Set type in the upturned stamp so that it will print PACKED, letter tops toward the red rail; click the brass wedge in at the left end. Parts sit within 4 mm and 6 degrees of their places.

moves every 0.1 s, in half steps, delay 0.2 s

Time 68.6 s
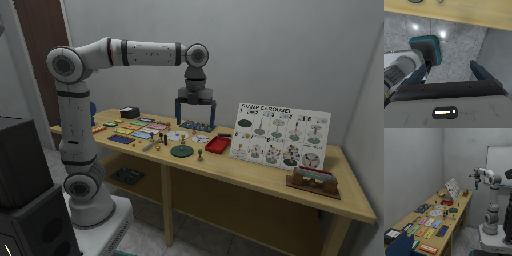C522 R505562410501600500597499476110e413510399

hold
R500496500
R500486500e500486500
R500472500e500470500
R500460500e500458500
R500450500e500456500
R500446500e500456500
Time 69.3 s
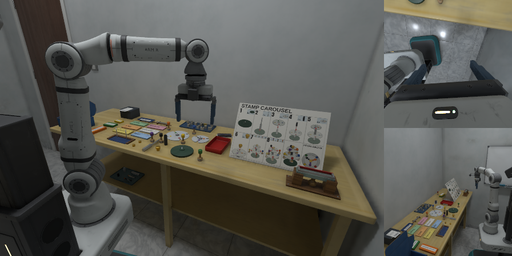C522 R505558410501600500597499476110e413507399

R500450500e500456500
R500456500e500456500
R500458500e500456500
R500458500e500456500
R500456500e500456500
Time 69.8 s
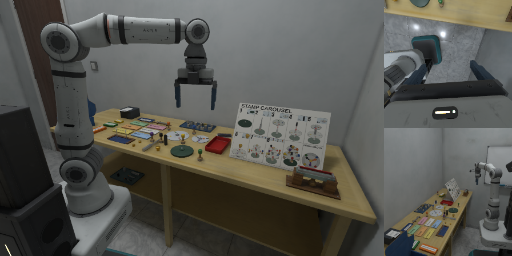C522 R505545410501600500597499476110e413495399

R500454500e500456500
R500456500e500456500
R500458500e500456500
R500458500e500456500
R500464500e500456500
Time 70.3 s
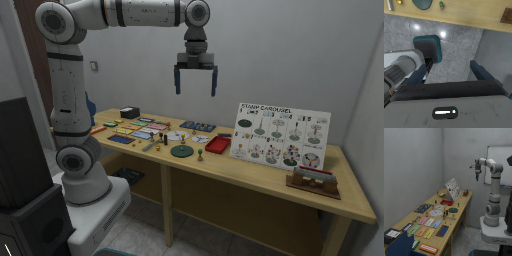C522 R505533410501600500597499476110e413484399

R500478500e500466500
hold
hold
hold
hold
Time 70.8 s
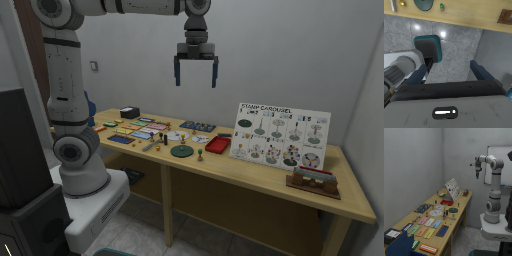C522 R505527410501600500597499476110e413475399

hold
B500500499
B500500495
B500500487
B500500476
B500500464
B500500453
B500500442
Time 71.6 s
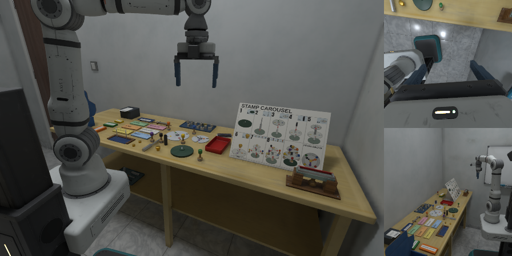C522 R505527408501600500597499474110e413475399

R500500498 B500500432
B501500422
B501500414
R502500500 B500501405
B500501398
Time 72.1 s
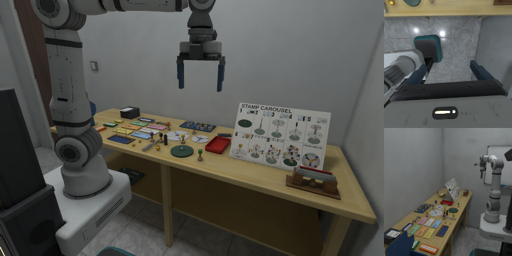C522 R508527393501600500592499461110e415475397

B500500391
R502500500500502500500 B500501386
B499503382
B501500379
R506502499 B502500381
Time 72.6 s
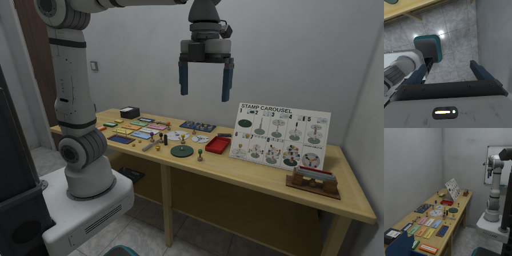C522 R508528365500600499579500438110e418475392

B499505387
B500503389
B502500390
B498505395
B498504399
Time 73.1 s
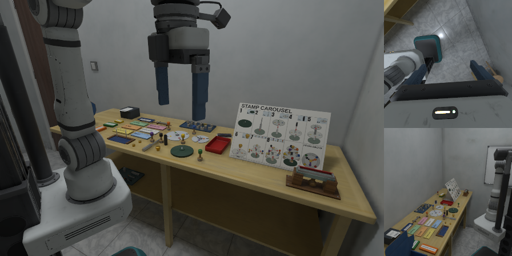C522 R494526331501600499554498416110e421475386

B502499410
B502503413
B501505419
R491492509 B502502424
B501503429
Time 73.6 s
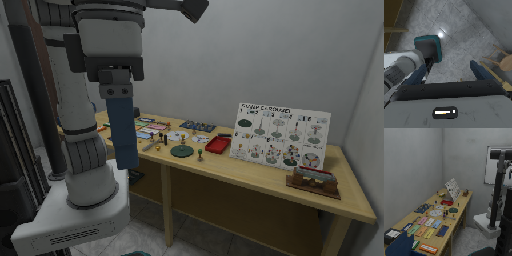C522 R477528305500600500528500404110e420475380

B500505437
B501503446
B502503454
B501504465
R497496506500498500500 B502504475
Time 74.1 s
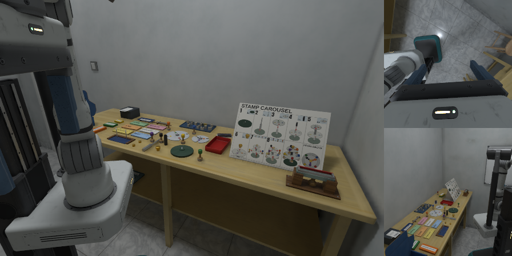C522 R461527294500600499510499400110e419475377

B503504485
B505504497
R500500502 B509504510
B513505524
B517505538
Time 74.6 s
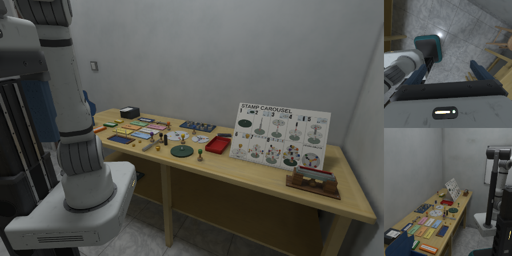C522 R457527291500600500505500400110e420475375

R502500502 B521504549
B525504559
B528504568
B531503575
R502500500 B533504583
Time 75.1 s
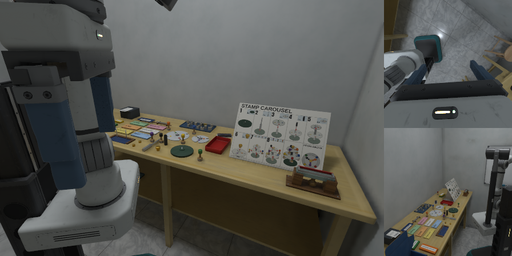C522 R476527300500600499518500402110e429475379

B534503590
B534502594
B535504601
B536506602
B534502597
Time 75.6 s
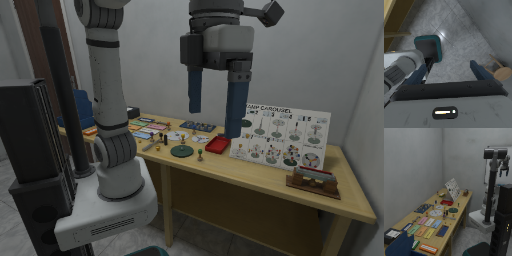C522 R512527324500600500542500409110e445475389

B533504597
B535507587
B530502577
B527502575
B526507563
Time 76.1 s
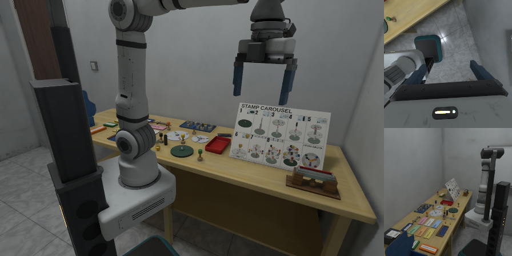C522 R543527369500600499568499427110e460475407

R496496519 B521504552
B516503548
R501502490 B514506536
B511506530
R500500496 B507506524
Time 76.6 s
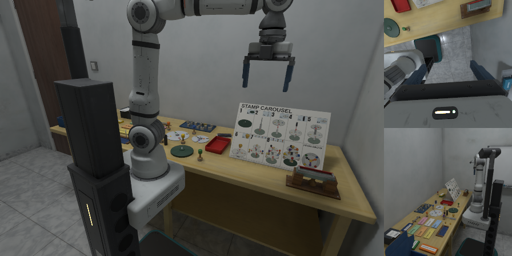C522 R558527399500600500583500444110e467475421

hold
hold
R498498498
hold
hold
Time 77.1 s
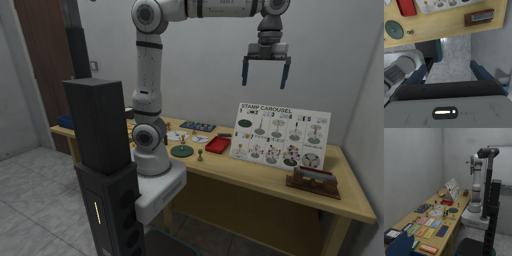C522 R560527409500600499586499449110e469475424

hold
hold
R497506510500500500460 B500500500
R494512525500498500460
R490520543500498500460
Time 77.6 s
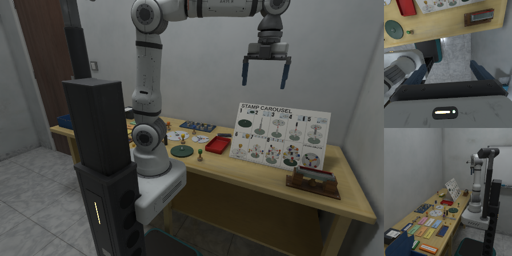C522 R560527409500600500586499449110e469475424

R486528556500498502460
R481536572500496500460
R479542585502496500460
R476548597502496500500
R475552605500494500500
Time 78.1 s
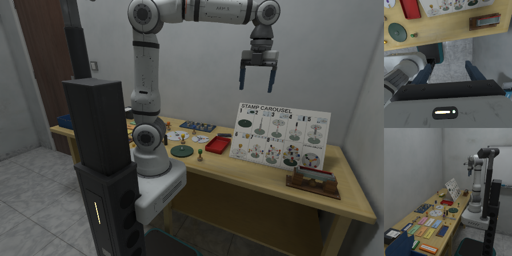C522 R557533421500600499587500451081e465475426

R473556611500492500500
R472558616502492500500
R472558616502492500500
R472558616500492500500
R474560617500492502500
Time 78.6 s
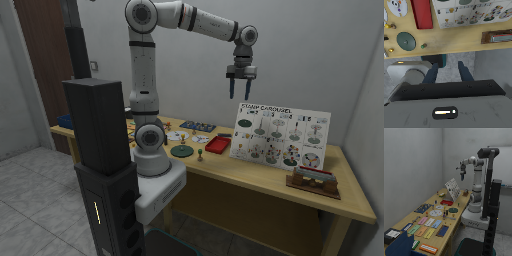C522 R550547448500600499590499456050e462474426

R474560617502490502500
R472560617502490500500
R472558617502490500500
R472558617502490500500
R474560617502492500500
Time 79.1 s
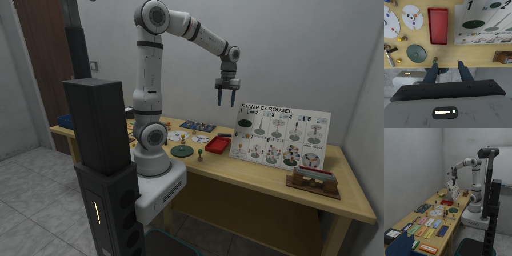C522 R543563479500600499593500464050e469475432

R474560617502492500500
R474560617502490500500
R474560617502490500500
R472560617502492500500
R472560617502492500500
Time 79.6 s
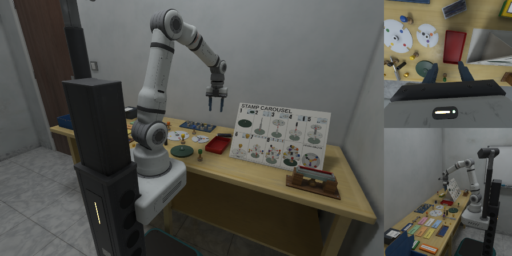C522 R536578509500600499596499472050e480479448

R474560617502492502500
R476558615500492502500
R475556609500494500500
R476552603502494500500
R479546593
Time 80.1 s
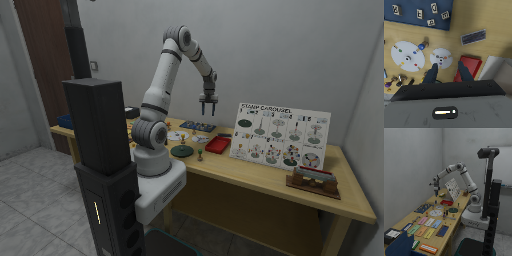C522 R528594540500600499598500479050e487489471

R484540578502496500500
R487534566
R489524549502498500500
R493516533502498500500
R496508517
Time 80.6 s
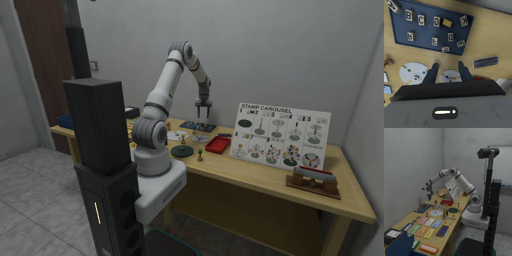C522 R523605562500600499598500483050e489502489

hold
hold
hold
hold
hold
hold
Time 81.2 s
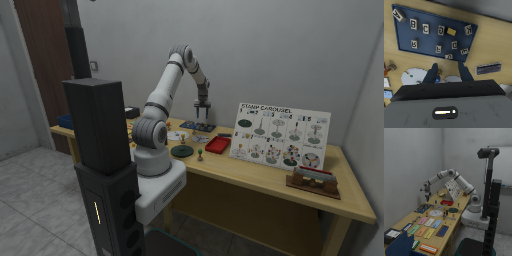C522 R522608567500600500599500483050e489505492

R502502498500500500484
R502506498
R502514498
R502524498
R502538498
R502548500
R502552500
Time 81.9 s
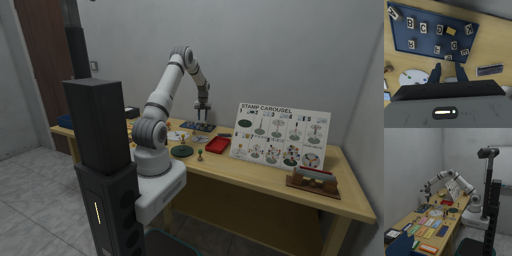C522 R523612566500600500599500483034e490506493

R500552498
R500542498
R500532500
R500518500
R500510500
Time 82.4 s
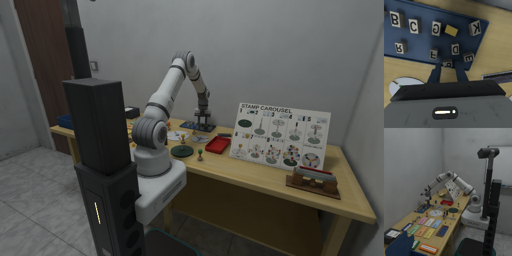C522 R523624566500600500599500483034e492511497

hold
hold
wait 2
R500498500500500500466
hold
hold
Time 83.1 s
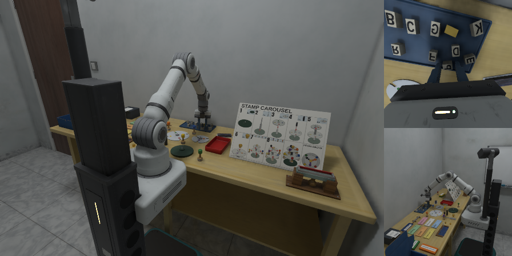C522 R523626566500600500599500483034e492513498

hold
R500498498
R498486500500498500500
R498472500
R501456494500496500500
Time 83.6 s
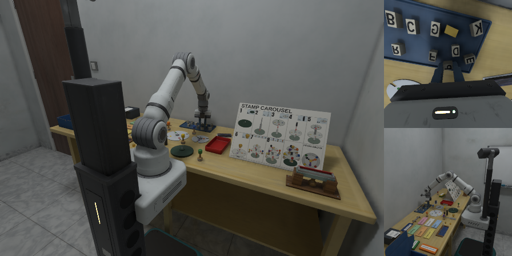C522 R523626566500600500599500483023e492513498

R504446483500494500500
R511436467498492500500
R515434452498490500500
R521436433500488500500
R524436421500486500500
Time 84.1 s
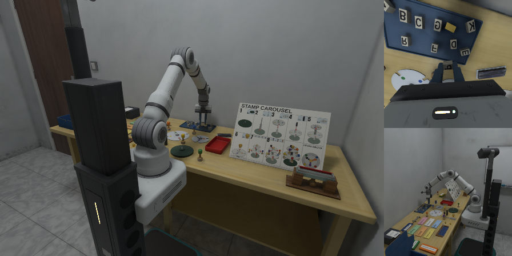C522 R524614563500600500599500488023e491506492

R529438407500484500500
R534444398500482500500
R541450389498480502500
R542454383498478500500
R546462381498478500500
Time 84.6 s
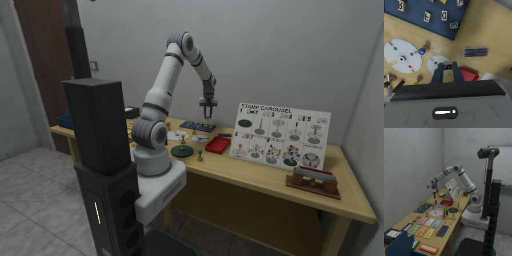C522 R530598541500600501600500502023e489491473

R548468378500476500500
R554474380500474500500
R556480382498474500500
R560484383498474500500
R566490383498472498500
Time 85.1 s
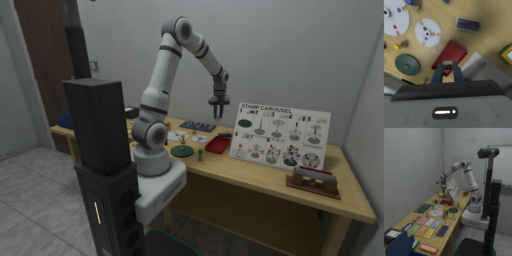C522 R542589510500600501597500523023e487482453

R573496384500472498500
R577500390500472500500
R581504393498472500500
R586510395498472498500
R590512398500472498500
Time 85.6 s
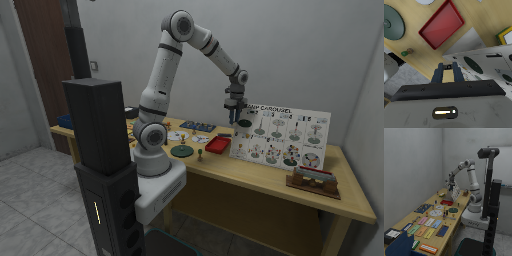C522 R559586480500600501589500546023e490480442

R594514402500472500500
R597518406500472500500
R597520408500474498500
R599520407498476498500
R601520409498476498500
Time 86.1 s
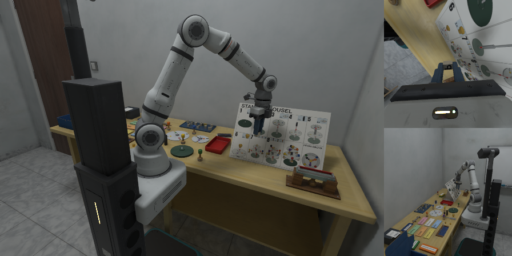C522 R582589454499600501574500567023e504485436

R602524413500476498500
R600524415500478498500
R598522418500482500500
R596522420500482500500
R589522427500484498500
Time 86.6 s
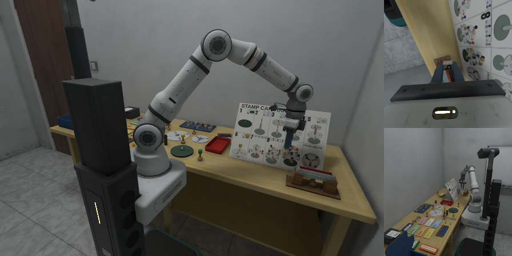C522 R608594430500600500558500581023e524497428

R580518434500486498500
R569514445500490498500
R556514454500492498500
R541510468500494498500
R528506479500496500500
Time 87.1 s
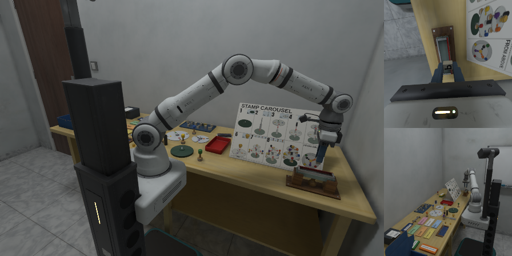C522 R630599412499600500547500588023e541515419

R515504490
hold
hold
hold
hold
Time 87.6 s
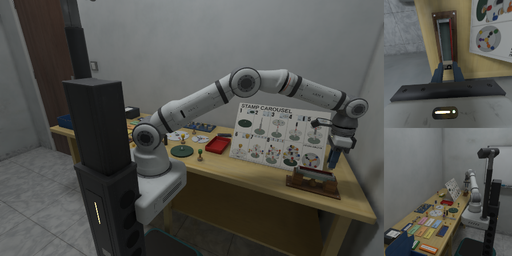C522 R636601407500600500544500590023e546523417

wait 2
R500500498
R502502498
R504506498
R504512498
R504516498
R502520498
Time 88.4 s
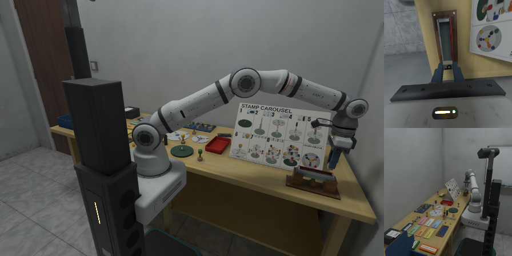C522 R636601406500600500544500590023e546524416

R502524498
R500524498
R500520500
R500514500
R502510500
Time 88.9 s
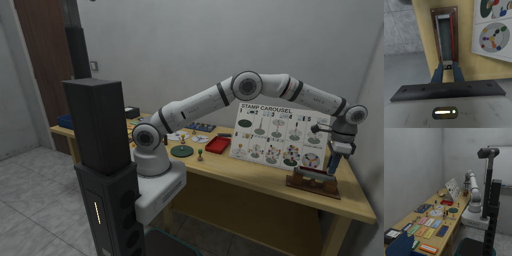C522 R637607406500600500544500590023e548526416

R504506498
R504502498
R502502498
hold
hold
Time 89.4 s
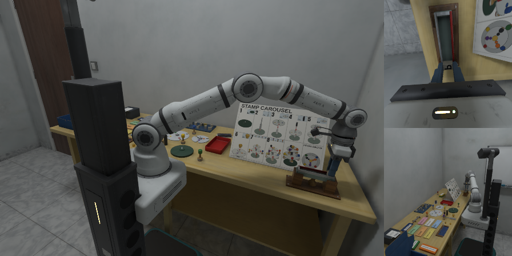C522 R638609406500600500544500590023e549528416

hold
R502500500498500498513
hold
R502500500500500500500
hold
hold
